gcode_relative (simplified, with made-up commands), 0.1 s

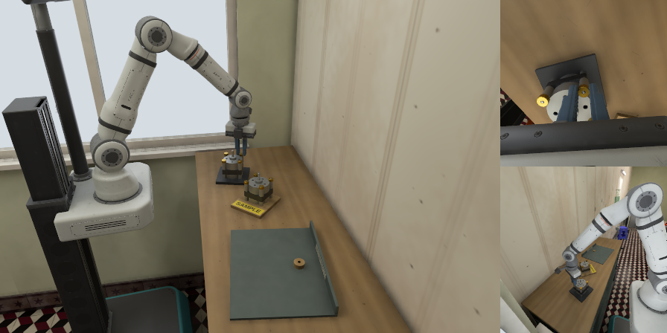R 529 91 98, 1 1 -100, 87 -49 0, 15. Camera 237 -1171 735, 22 85 -48, 97 -25 -1

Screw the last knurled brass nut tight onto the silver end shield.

G91 G1 X0.0 Y0.0 Z0.0 A0.0 B0.0 C0.0 S26.4
